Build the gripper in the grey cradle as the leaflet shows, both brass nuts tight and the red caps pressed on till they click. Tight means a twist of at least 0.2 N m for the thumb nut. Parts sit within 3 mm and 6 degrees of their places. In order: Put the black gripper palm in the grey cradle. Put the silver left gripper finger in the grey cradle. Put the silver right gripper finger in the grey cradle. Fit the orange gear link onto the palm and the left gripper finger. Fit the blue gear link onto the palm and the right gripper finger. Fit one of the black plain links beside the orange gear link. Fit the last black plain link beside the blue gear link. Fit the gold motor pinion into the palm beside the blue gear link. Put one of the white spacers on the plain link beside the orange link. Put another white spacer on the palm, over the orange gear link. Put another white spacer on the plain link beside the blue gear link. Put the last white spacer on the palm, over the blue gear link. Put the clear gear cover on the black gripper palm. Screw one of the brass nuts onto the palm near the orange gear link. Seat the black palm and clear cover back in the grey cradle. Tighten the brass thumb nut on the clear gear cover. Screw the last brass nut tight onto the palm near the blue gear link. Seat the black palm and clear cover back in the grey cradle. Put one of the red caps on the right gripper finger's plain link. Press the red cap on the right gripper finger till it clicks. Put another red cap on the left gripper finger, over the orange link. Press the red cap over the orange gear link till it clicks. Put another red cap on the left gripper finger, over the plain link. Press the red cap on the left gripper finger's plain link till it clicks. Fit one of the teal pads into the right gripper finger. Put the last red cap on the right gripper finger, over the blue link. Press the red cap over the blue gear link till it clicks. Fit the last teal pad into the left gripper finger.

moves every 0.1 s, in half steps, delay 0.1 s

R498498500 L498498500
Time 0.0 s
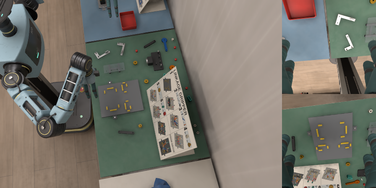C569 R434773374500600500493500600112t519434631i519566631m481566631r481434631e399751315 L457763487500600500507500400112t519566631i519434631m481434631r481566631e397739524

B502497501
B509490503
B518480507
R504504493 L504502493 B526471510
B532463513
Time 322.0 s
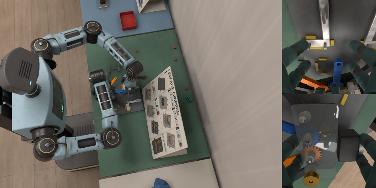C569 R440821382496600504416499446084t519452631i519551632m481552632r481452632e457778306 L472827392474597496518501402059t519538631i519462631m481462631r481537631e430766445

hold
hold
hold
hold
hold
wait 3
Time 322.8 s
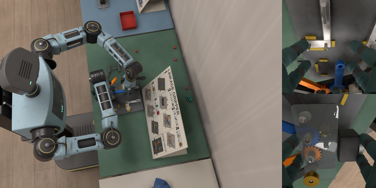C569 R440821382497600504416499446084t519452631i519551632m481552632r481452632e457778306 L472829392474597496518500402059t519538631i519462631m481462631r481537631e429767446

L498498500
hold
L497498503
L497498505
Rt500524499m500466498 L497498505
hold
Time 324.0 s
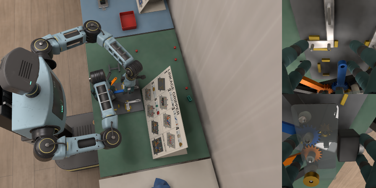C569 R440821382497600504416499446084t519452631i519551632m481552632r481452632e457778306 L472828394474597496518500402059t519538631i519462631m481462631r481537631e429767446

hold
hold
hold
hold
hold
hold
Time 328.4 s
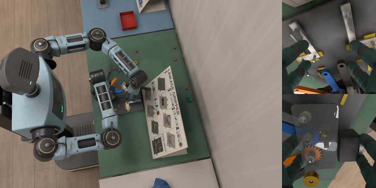C569 R440821382496600504416499446083t519452632i519551632m481552632r481452632e458778306 L478828384475597504483500401059t519538631i519462631m481462631r481538631e437766433

L498498500
L499498496
L499498494
hold
hold
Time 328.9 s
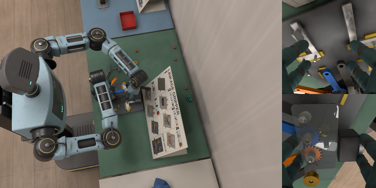C569 R440821382496600504416499446083t519452632i519551632m481552632r481452632e458778306 L479828384475597504483500401059t519538631i519462631m481462631r481538631e437766433

hold
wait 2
L498500499
L498500500
L497502503
L497502505
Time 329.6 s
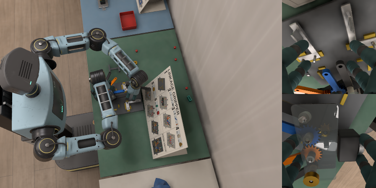C569 R440821382496600504416499446083t519452632i519551632m481552632r481452632e458778306 L479828384475597504483500401059t519538631i519462631m481462631r481538631e437766433

L495502505
hold
L497500503
hold
L499500496
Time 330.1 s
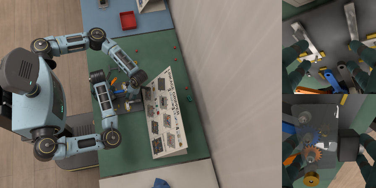C569 R440821382496600504416499446083t519452632i519551632m481552632r481452632e458778306 L478829385475597504483500401059t519538631i519462631m481462631r481538631e436766434

L498500492
hold
hold
hold
hold
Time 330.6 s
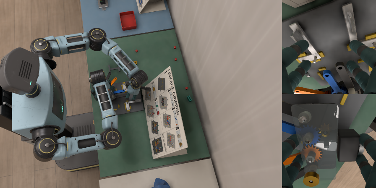C569 R440821382496600504416499446083t519452632i519551632m481552632r481452632e458778306 L478829384475597504483500401059t519538631i519462631m481462631r481538631e436766434

L500486498500498502500
L501476496500494502500
L503466495500490500500
L503464497502486500500
R500496498500504500500 L501468504502478500500
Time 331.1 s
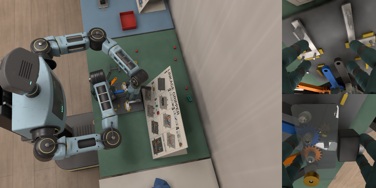C569 R440821382496600504416499446083t519452632i519551632m481552632r481452632e458778306 L479826384474597504485500401059t519538631i519462631m481462631r481538631e437765433

R501496496500508500500 L495478514500468500500
R505496495498514500500 L490486527500454500500
R508496492498520499500 L485492541500442500500
R512494489498526499500 L480492554500432500500
R513494486496530499500 L476494563500426500500
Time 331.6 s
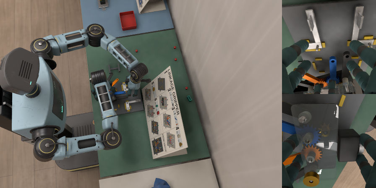C569 R441821381496600503413498451083t519452632i519551632m481552632r481452632e458778306 L478822387474597498509500400059t519538631i519462631m481462631r481538631e435764439

R515494486496532499500 L473494568500422500500
R515496486496532499500e506492490 L474496570500422502500
R515496486496532499500e510482489 L475496566500426502500
R513496486496528501500e510482489 L475496560500434502500
R510496489498522500500e506488492 L478496545500448502500
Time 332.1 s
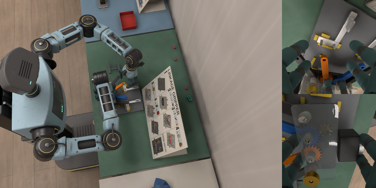C569 R445821379497600501404497473083t519452632i519551632m481552632r481452632e458777304 L474821402480597484561500421059t519538631i519462631m481462631r481538631e424765453

R506496492500516500500e503494495 L483500531500462502500
L487510515500478500500
L491524504
R499494496500502498500 L493534498500496500500
L493536496
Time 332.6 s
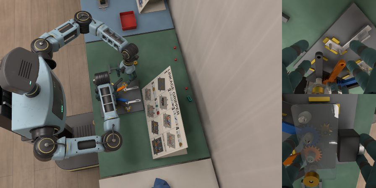C569 R446821378497600501402497482083t519452632i519551632m481552632r481452632e459776302 L471824407483597480577500436059t519538631i519462631m481462631r481538631e417765460

L495526495
R500496498500500500500
L497506497
hold
hold
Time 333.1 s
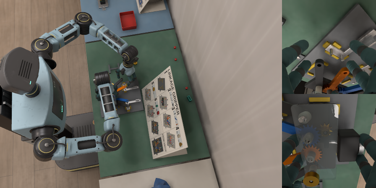C569 R446821378497600500402497482083t519452632i519551632m481552632r481452632e459776303 L471828406483597480577500436059t519538631i519462631m481462631r481538631e416767459

hold
hold
hold
hold
L497496497
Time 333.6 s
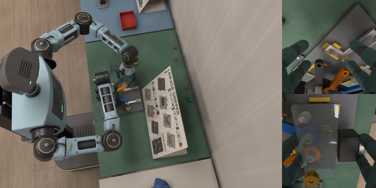C569 R446821378497600500402497482083t519452632i519551632m481552632r481452632e459776303 L471828406483597480577500436059t519538631i519462631m481462631r481538631e416767459

hold
hold
hold
hold
hold
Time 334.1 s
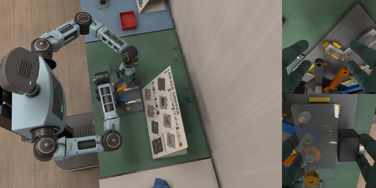C569 R446821378497600500402497482083t519452632i519551632m481552632r481452632e459776303 L471828406483597480577500436059t519538631i519462631m481462631r481538631e416767459

hold
hold
hold
hold
hold
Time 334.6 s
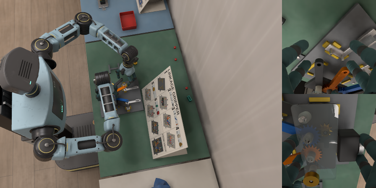C569 R446821378497600500402497482083t519452632i519551632m481552632r481452632e459776303 L471828406483597480577500436059t519538631i519462631m481462631r481538631e416767459

hold
hold
hold
Ri500456495m500468498
hold
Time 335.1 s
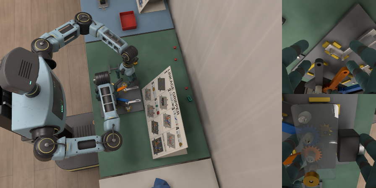C569 R446821378497600500402497482083t519452632i519551632m481552632r481452632e459776303 L471828406483597480577500436059t519538631i519462631m481462631r481538631e416767459

hold
L499498496
L501500496
L504500493
L506500492
L508498490
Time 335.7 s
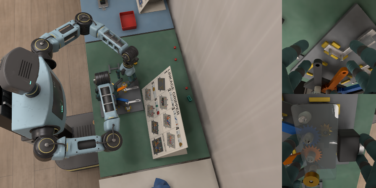C569 R446821378497600500402497482083t519452632i519551632m481552632r481452632e459776303 L471828406483597480577500436059t519538631i519462631m481462631r481538631e417767459

L508498490
L510498489
L510498489
L510498489
L508498490
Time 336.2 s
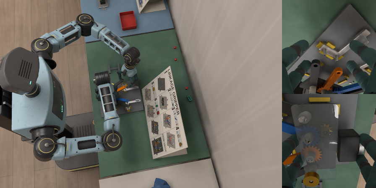C569 R446821378497600500402497482083t519452632i519551632m481552632r481452632e459776303 L473828404483596480577500436059t519538631i519462631m481462631r481538631e419767457

L506498490
L506498490
L504498491
L504498493
L502498493
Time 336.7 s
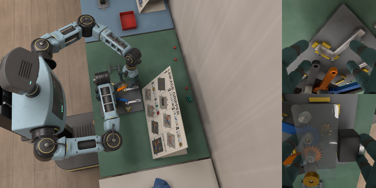C569 R446821378497600500402497482083t519452632i519551632m481552632r481452632e459776303 L475828403483596480577500436059t519538631i519462631m481462631r481538631e421767456

hold
hold
hold
L498498499
L496498501
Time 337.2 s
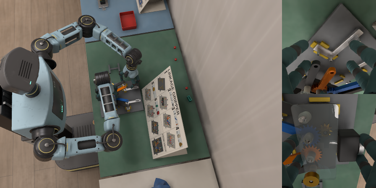C569 R446821378497600500402497482083t519452632i519551632m481552632r481452632e459776303 L476828402483597480577500436059t519538631i519462631m481462631r481538631e421767455

L497498503
hold
hold
hold
hold
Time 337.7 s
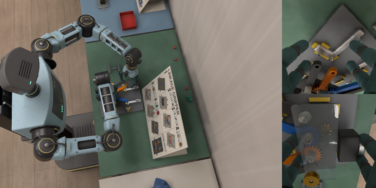C569 R446821378497600500402497482083t519452632i519551632m481552632r481452632e459776303 L475828403483597480577500436059t519538631i519462631m481462631r481538631e421767455

hold
hold
hold
hold
hold
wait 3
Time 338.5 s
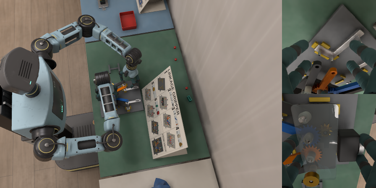C569 R446821378497600500402497482083t519452632i519551632m481552632r481452632e459776303 L475828403483597480577500436059t519538631i519462631m481462631r481538631e421767456

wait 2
L497498497
hold
L499498494
hold
L501500494
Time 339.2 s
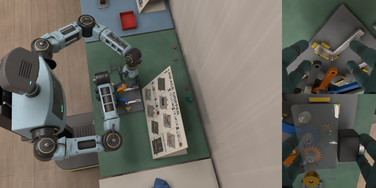C569 R446821378497600500402497482083t519452632i519551632m481552632r481452632e459776303 L475828403483597480577500436059t519538631i519462631m481462631r481538631e421767455

hold
hold
hold
L496498501
L495498503
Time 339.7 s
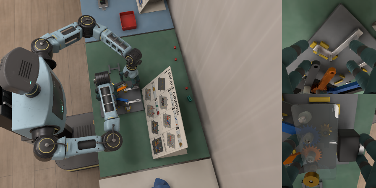C569 R446821378497600500402497482083t519452632i519551632m481552632r481452632e459776303 L476828402483597480577500436059t519538631i519462631m481462631r481538631e421767455

hold
hold
hold
L498498499
hold
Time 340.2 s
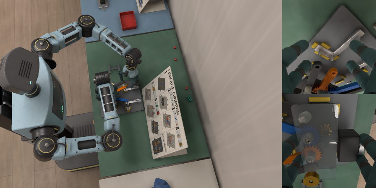C569 R446821378497600500402497482083t519452632i519551632m481552632r481452632e459776303 L475828403483597480577500436059t519538631i519462631m481462631r481538631e421767456

hold
hold
hold
hold
hold
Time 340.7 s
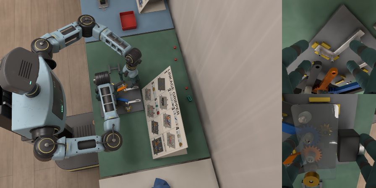C569 R446821378497600500402497482083t519452632i519551632m481552632r481452632e459776303 L475828403483597480577500436059t519538631i519462631m481462631r481538631e421767456

hold
hold
L499498496
L499498494
L501498494
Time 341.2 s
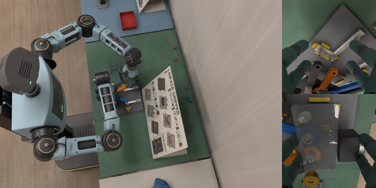C569 R446821378497600500402497482083t519452632i519551632m481552632r481452632e459776303 L475828403483597480577500436059t519538631i519462631m481462631r481538631e421767456

L501498494
L501498494
hold
hold
L496498501500504500500
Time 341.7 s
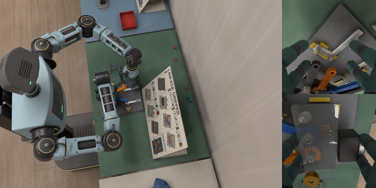C569 R446821378497600500402497482083t519452632i519551632m481552632r481452632e459776303 L476828402483597480577500436059t519538631i519462631m481462631r481538631e421767455

L493498504500508500500
L490500500500516500500
L484500494502524500500
L479500482502534500500
L476500477500538500500
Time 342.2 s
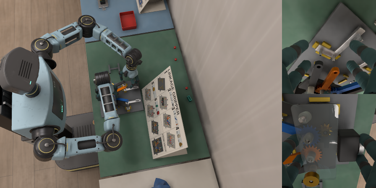C569 R446821378497600500402497482083t519452632i519551632m481552632r481452632e459776303 L475828402482597481572500431059t519538631i519462631m481462631r481538631e421767455

L476502477500536500500
L479502480500530500500
L483500488
L488500495
L492498502500504500500
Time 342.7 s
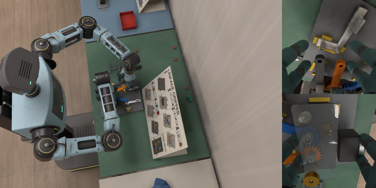C569 R446821378497600500402497482083t519452632i519551632m481552632r481452632e459776303 L471829399478597486555500417059t519538631i519462631m481462631r481538631e422767454

L493498506
L495498505
L495498505
hold
hold
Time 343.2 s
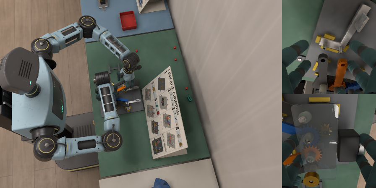C569 R446821378497600500402497482083t519452632i519551632m481552632r481452632e459776303 L470829400478597486554500416059t519538631i519462631m481462631r481538631e422767454

L499498496
L502498491
L503488489500502500500
L503478489499504502500
R497496497 L503468487497508505500
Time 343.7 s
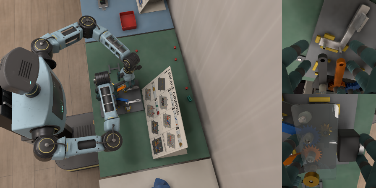C569 R446821378497600500402497482083t519452632i519551632m481552632r481452632e459776303 L470828400478597486553500415059t519538631i519462631m481462631r481538631e422767454

R497498497 L504462485494510510500
R497502497 L504466476493516512500
R497504497 L506474468490522517500
R497506497 L508480455489528521500
R497508497 L509484444490534527500
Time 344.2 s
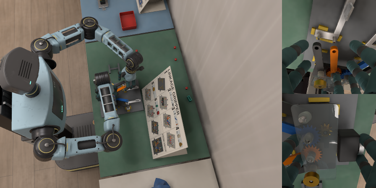C569 R446822378497600500402497482083t519452632i519551632m481552632r481452632e459776303 L471822396470594485546500411059t519538631i519462631m481462631r481538631e426766450

R499508496 L508488438491536529500
R499506496 L507490436491536529500
R497504497 L503492446494530524500e543494413
R498502499 L502494458494524518500e532488430
L500496475
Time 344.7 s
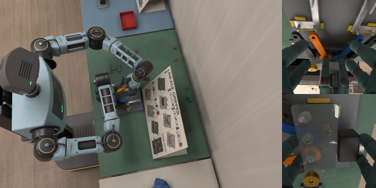C569 R446824377497600500402497482083t519452632i519551632m481552632r481452632e459777302 L473820386451586487526501404059t519538631i519462631m481462631r481538631e436766434

L499496488
hold
hold
hold
hold
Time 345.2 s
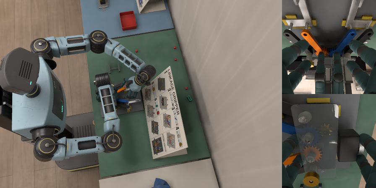C569 R446825377497600500402497482083t519452632i519551632m481552632r481452632e458778302 L473819382445583490518500402059t519538631i519462631m481462631r481538631e439765429

hold
hold
hold
hold
hold
